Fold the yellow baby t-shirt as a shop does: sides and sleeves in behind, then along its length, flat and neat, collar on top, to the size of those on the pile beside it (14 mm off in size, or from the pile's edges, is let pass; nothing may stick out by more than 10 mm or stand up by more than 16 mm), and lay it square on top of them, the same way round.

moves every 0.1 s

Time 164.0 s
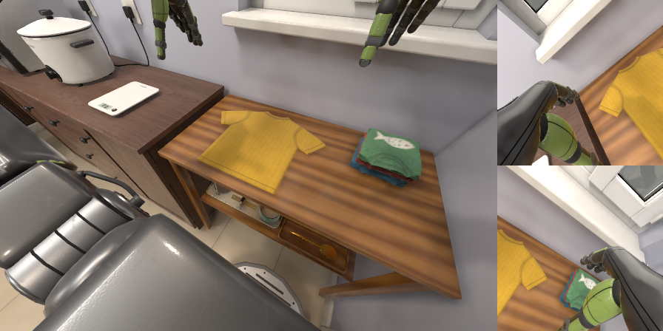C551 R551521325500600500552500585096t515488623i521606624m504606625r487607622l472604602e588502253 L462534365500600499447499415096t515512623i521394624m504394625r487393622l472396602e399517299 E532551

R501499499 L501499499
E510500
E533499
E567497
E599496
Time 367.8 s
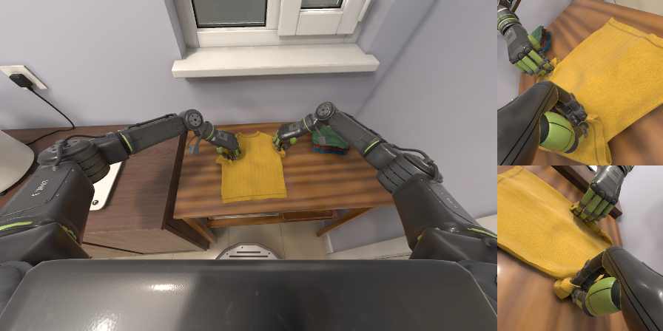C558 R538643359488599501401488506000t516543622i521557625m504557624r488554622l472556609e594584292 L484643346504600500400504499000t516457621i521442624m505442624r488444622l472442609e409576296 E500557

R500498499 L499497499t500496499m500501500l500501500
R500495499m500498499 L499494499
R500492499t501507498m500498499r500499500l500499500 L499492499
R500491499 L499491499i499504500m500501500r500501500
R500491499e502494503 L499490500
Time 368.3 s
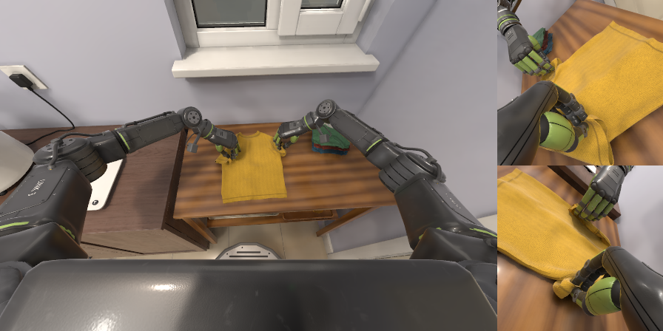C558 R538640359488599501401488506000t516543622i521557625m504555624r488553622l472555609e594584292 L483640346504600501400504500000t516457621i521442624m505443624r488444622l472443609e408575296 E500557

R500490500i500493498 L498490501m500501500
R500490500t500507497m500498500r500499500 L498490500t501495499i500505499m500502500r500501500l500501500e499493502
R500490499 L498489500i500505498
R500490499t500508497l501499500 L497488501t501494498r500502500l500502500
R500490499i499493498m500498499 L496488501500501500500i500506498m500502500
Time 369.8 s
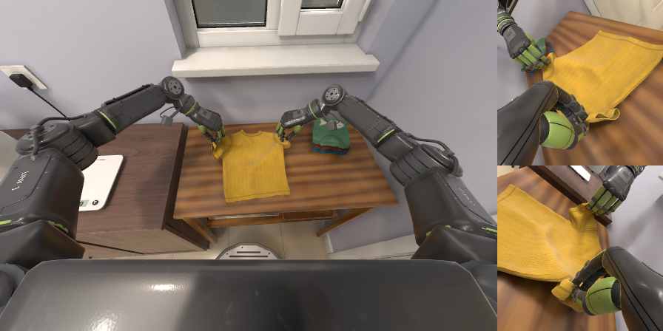C558 R539627360488599501401488506000t516543623i521557625m504554624r488551622l473553609e598578293 L468626355500600500401500516000t516456622i521442625m504447624r488448622l473447609e407567298 E500557

R502497500 L485500507500506500500
R502497500 L484501507500506500500
R503497500 L484502506500506500500t501492497
R503498501 L486503506500505500500
R502498500 L488503504500504501500m500501500
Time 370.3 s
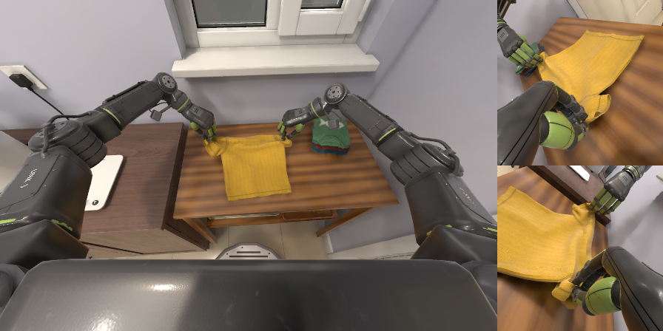C558 R540627361488599501401488506000t516543623i521557625m504554624r488551622l473553609e598577293 L460627359500600500403500526000t515456622i521442626m504447624r488449622l473447609e411567300 E500557

L494501502
Le504496503
R500499499
hold
hold
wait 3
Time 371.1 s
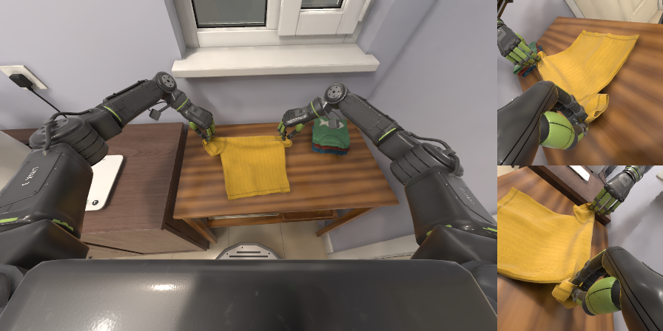C558 R540627361488599501401488506000t516543623i521557625m504554624r488551622l473553609e598577294 L459628360500600500404500527000t515456622i521442626m504448624r488449622l473447609e412566301 E500557

hold
R500495496 L499495495
R499491493 L499491493501499500500
R498488491 L498487491501498499500
R498486489 L498486490500498499500
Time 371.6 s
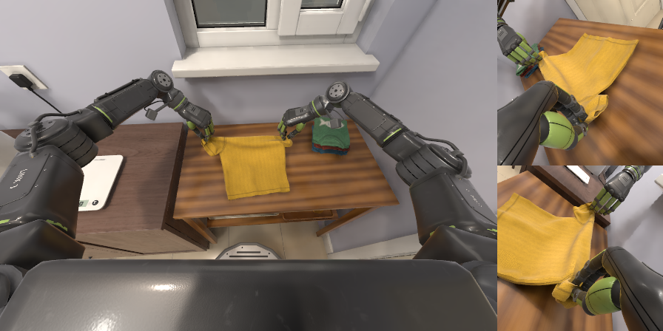C558 R539623358488599501401488506000t516543623i521557625m504554624r488551622l473553609e600577292 L459624357500600501403500525000t515456622i521442626m504448624r488449622l473447609e408565299 E500557

R498485488 L498485489500498500500
R498484488 L499484488500498500500
R498483487 L498483486500497500500
R498482485e511492494 L498482485499497500500
R497481483e511491495 L498481484499497500500
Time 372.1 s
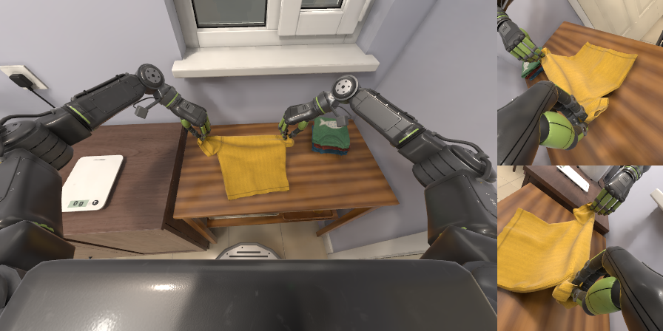C558 R538614351488599501401488506000t516543623i521557625m504554624r488551622l473553609e606574289 L458615350500600500402500521000t515456622i521442626m504448624r488449622l473447609e399562294 E500557

R497480483 L498481483500497500500
R497480482 L497480482500497500500
R497480482500500501500 L497479482500497500500e485488488
R497480481 L497480481500496500500
R497480481 L497481480500496500500
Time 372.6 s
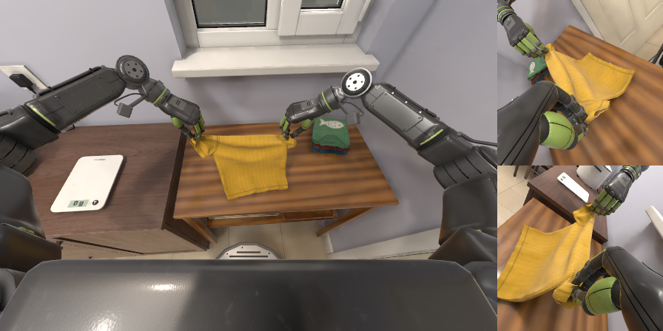C558 R537604341488599501401488506000t516543623i521557625m504554624r488551622l473553609e612570285 L456605341500600501401500514000t515456622i521442626m504448624r488449622l473447609e390556287 E500557

R497480480 L497481479500496500500
R497481479 L497481479500496500500
R496481479 L498481480499495499500
R497481480 L498482480499495499500
R498482481 L498483480500496500500
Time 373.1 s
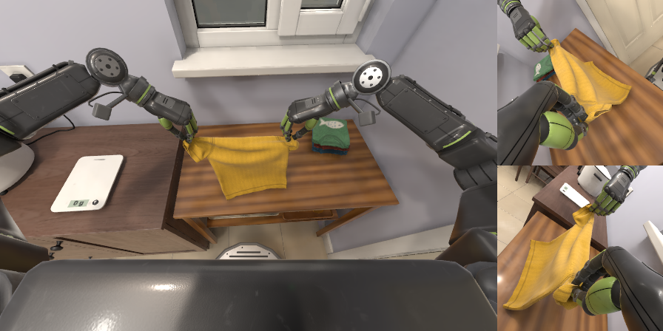C558 R535595332488599501401488506000t516543623i521557625m504554624r488551622l473553609e617566282 L455596331500600500400500506000t515456622i521443626m504448624r488449622l473447609e383553279 E500557

R498483481 L498483480500496500500
R498484481 L498483481500497500500
R499484482 L498485482500497500500
R499485483 L499486483
R499486484 L499486484499498500500
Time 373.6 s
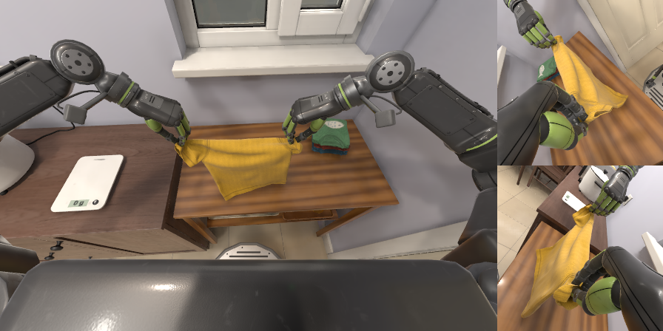C557 R534586321488599501401488506000t516543623i521557625m504554624r488551622l473553609e620563279 L454587321500600501400500500000t515456622i521443626m504448624r488449622l473447609e378550271 E500557

R499488486e505492496 L499488486499497500500
R499489487 L499490487500498500500
R499491489 L499491488500499500500
R500492491 L500492490500499500500
R500495494 L500495494500499500500
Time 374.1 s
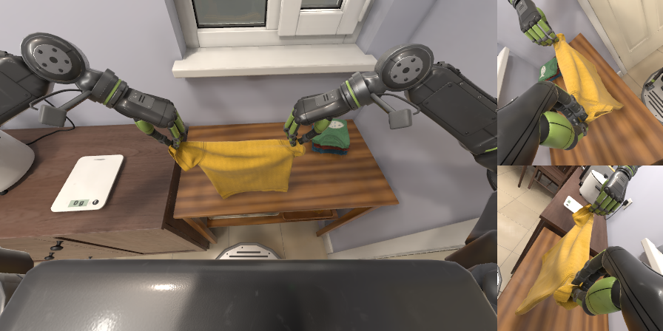C557 R534581316488599501401488506000t516543623i521557625m504554624r488551622l473553609e622560277 L453582315500600501400500496000t515456622i521443626m504448624r488449622l473447609e376548267 E500557

hold
hold
hold
hold
L501499499
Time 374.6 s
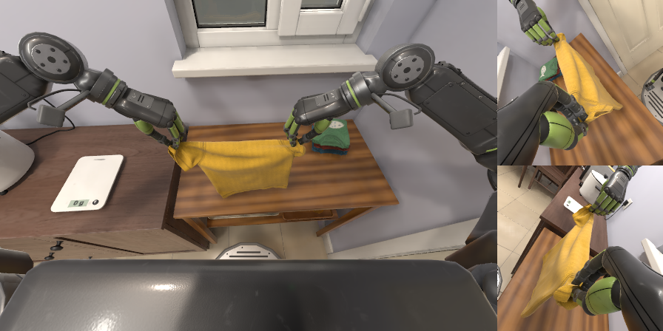C557 R534581316488599501401488506000t516543623i521557625m504554624r488551622l473553609e622559277 L453582315500600500400500496000t515456622i521443626m504448624r488449622l473447609e376548267 E500557

hold
hold
L500499499
hold
hold
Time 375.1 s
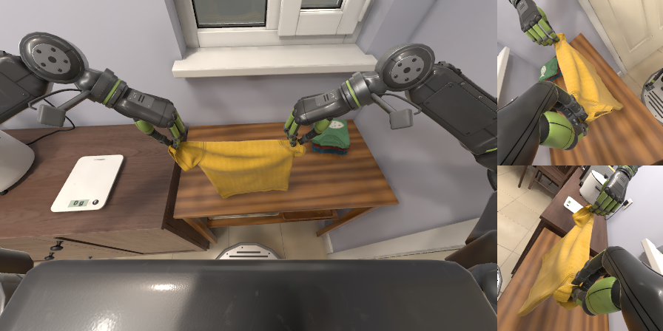C557 R534581316488599501401488506000t516543623i521557625m504554624r488551622l473553609e622560277 L454582315500600500400500496000t515456622i521443626m504448624r488449622l473447609e376548267 E500557

hold
hold
hold
hold
hold
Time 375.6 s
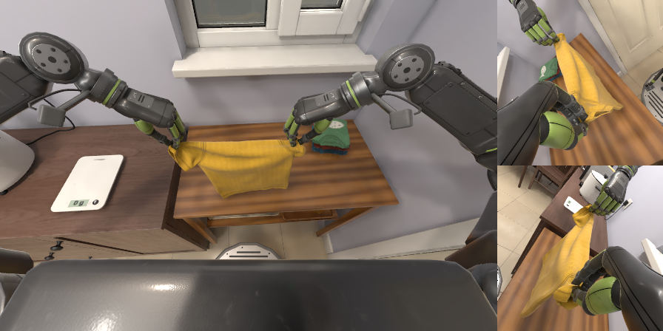C557 R534581316488599501401488506000t516543623i521557625m504554624r488551622l473553609e622560277 L454582315500600500400500496000t515456622i521443626m504448624r488449622l473447609e376548267 E500557

hold
hold
hold
hold
hold
hold
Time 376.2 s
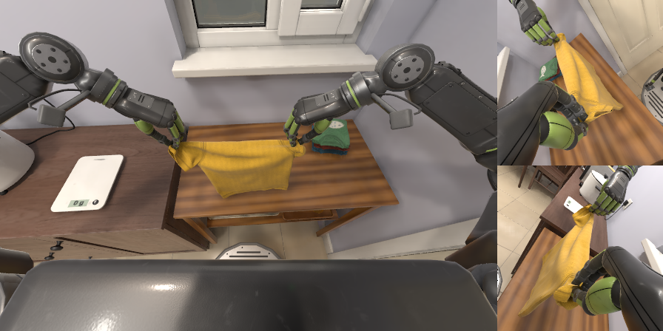C557 R534581316488599501401488506000t516543623i521557625m504554624r488551622l473553609e622559277 L453582315500600500400500496000t515456622i521443626m504448624r488449622l473447609e376548267 E500557

hold
hold
hold
R501498498 L500496498
R500497497 L500492497
R500496496e500499500 L501490496e500494500
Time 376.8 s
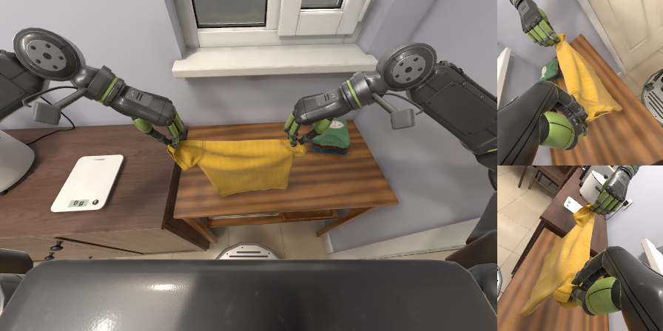C557 R534581315488599501401488506000t516543623i521557625m504554624r488551622l473553609e622559277 L453581315500600500400500496000t515456622i521443626m504448624r488449622l473447609e376548267 E500557

R500496496e500499500 L501489496
R501496496 L501488496
R501495496 L501487495
R500495496 L501488495
R500496496 L501489496
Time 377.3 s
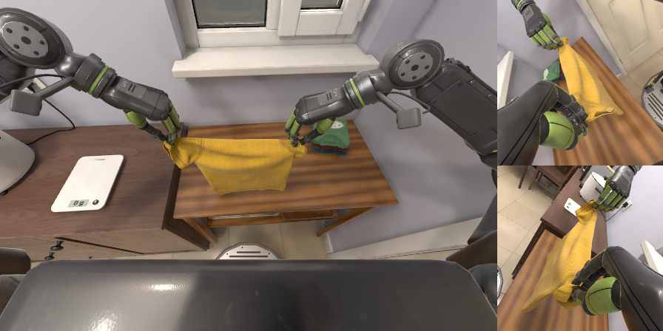C557 R534579313488599501401488506000t516543623i521557625m504554624r488551622l473553609e622559277 L454575313500600501400500496000t515456622i521443626m504448624r488449622l473447609e376545266 E500557

R500497496 L500490496
R500497497 L500491497
L501494498
hold
hold
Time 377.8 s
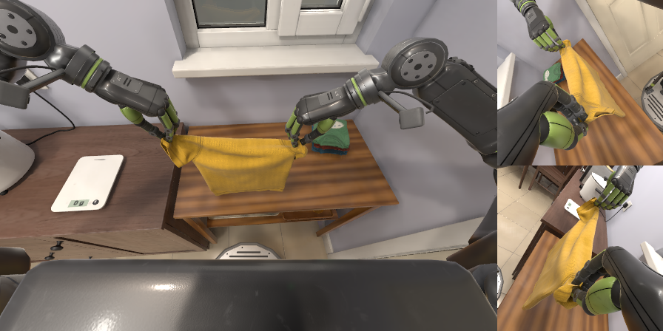C557 R534578313488599501401488506000t516543623i521557625m504554624r488551622l473553609e623558276 L454572312500600500400500496000t515456622i521443626m504448624r488449622l473447609e376544267 E500557

hold
hold
R501500498 L500500499
R502503498 L501504499
R503507499 L502508499
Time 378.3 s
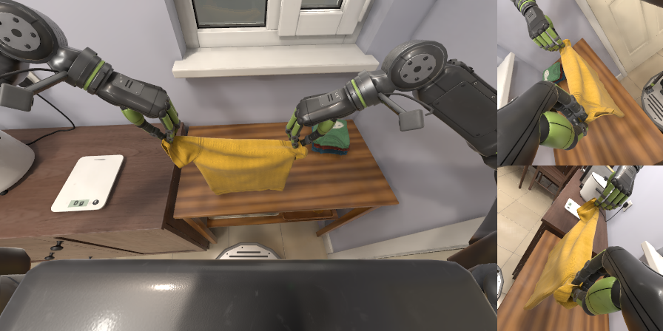C557 R534579313488599501401488506000t516543623i521557625m504554624r488551622l473553609e623559276 L454573312500600500400500496000t515456622i521443626m504448624r488449622l473447609e376545267 E500557

R503510499 L502510500
R504511499 L503511500
R504512499 L503512500
R504512499 L503513501
R503512499 L503513501
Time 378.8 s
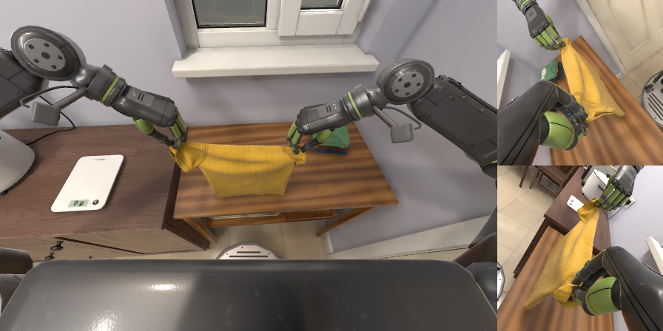C557 R536586313488599501401488506000t516543623i521557625m504554624r488551622l473553609e624561273 L456580313500600500400500496000t515456622i521443626m504448624r488449622l473447609e376547267 E500557

R503513500 L503514502500501500500
R503514502 L503515504
R503514505 L502515507501502500500
R503514508 L502515509501502500500
R502514510 L502515511500502500500e504502508
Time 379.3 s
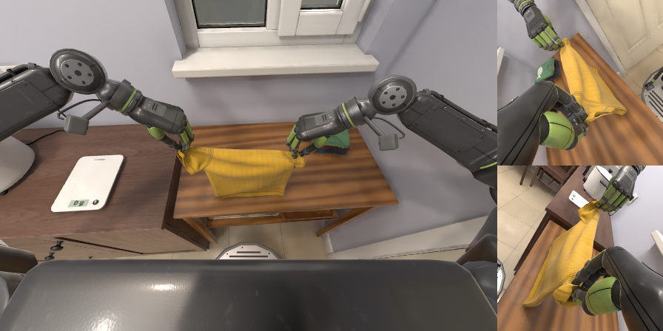C557 R537594316488599501401488506000t516543623i521557625m504554624r488551622l473553609e624564272 L457589317500600500400500499000t515456622i521443626m504448624r488449622l473447609e377550270 E500557

R502514511 L502516512500503500500
R502514512 L502515514
R503514512501500500500 L502515514501502500500
R503513512502500500500 L503514514
R502512513502500500500 L503514514502501500500
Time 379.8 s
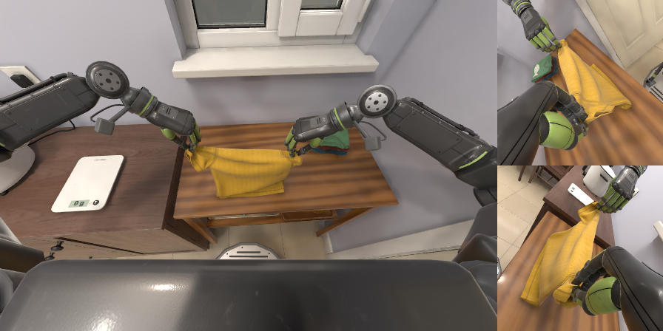C557 R538602322488599502401487506000t516543623i521557625m504554624r488551622l473553609e622568273 L458598324500600501400500503000t515456622i521443626m504448624r488449622l473447609e380553275 E500557

R502512514503500500500 L502514515503500500500
R503512514503500500500 L502513516504500500500
R503511515503500500500 L503513516503500500500
R502510516503500500500 L502513517503500500500
R502510517503500500500 L502512518503500500500
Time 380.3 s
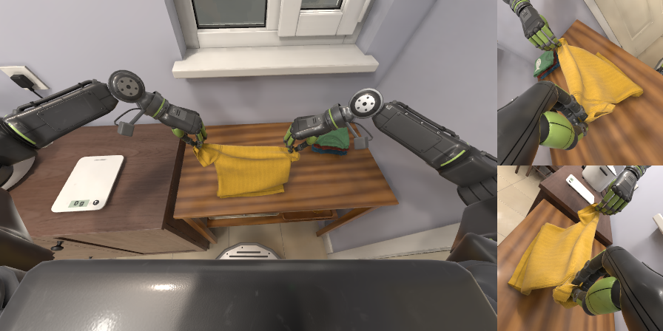C557 R540609332487599507401487505000t516543623i521557625m504554624r488551622l473553609e620571275 L460606334500600507400500503000t515456622i521443626m504448624r488449622l473447609e384557280 E500557

R502510517504500500500e495502507 L502512519503500500500
R502510517504501499500 L502512519504500500500e509503511
R502509517503501499500 L502511518504500500500
R502508516503500500500 L502509518504500500500
R502509516503500500500 L502510518503500500500
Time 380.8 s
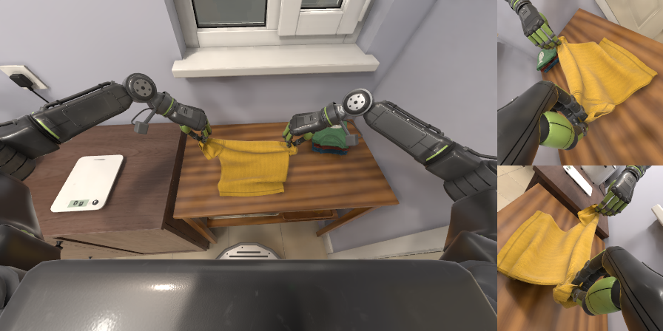C558 R541615342488598513401487505000t516543623i521557625m504554624r488551622l473553609e616573279 L461613345500599513400500503000t515456622i521443626m504448624r488449622l473447609e389559285 E500557

R502508517503500500500 L501510518503500500500
R502507517504500500500 L502510518503500500500
R501507516504500500500 L502509518504499500500
R501507516503500500500 L501508517504499500500
R501506517503500500500 L501508517503500500500
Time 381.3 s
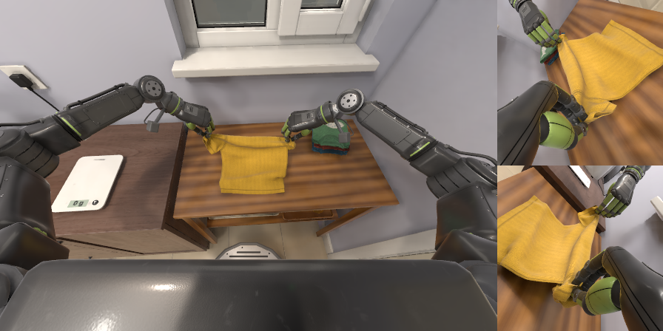C558 R542619352487598518401487504000t516543623i521557625m504554624r488551622l473553609e612575283 L461618356500598518400500503000t515456622i521443626m504448624r488449622l473447609e394562290 E500557

R501504517503500500500 L501508517503500501500
R501504516503500500500 L501506516503500500500
R501504515503500500500 L500505516503500500500
R501503515503500500500 L500504516503500500500
R500502514503500500500 L501503515503500500500
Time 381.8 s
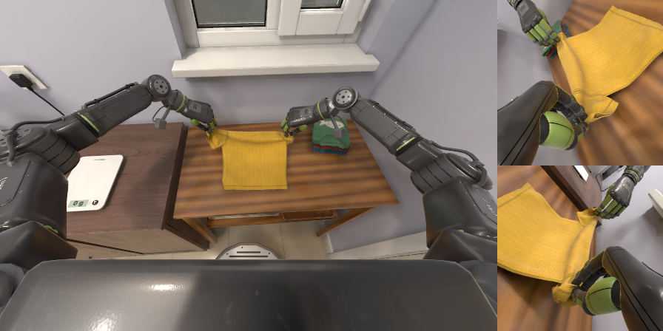C558 R542622362487597523401486503000t516543623i521557625m504554624r488551622l473553609e607577287 L462622366500597523400500503000t515456622i521443626m504448624r488449622l473447609e400565294 E500557

R500502513503500499500 L501504514
R500502513 L501504513502500500500
R501502512502500500500 L500502512503500500500e511499509
R500501511502500500500 L500502512
R500501510502500500500 L500501511502500500500
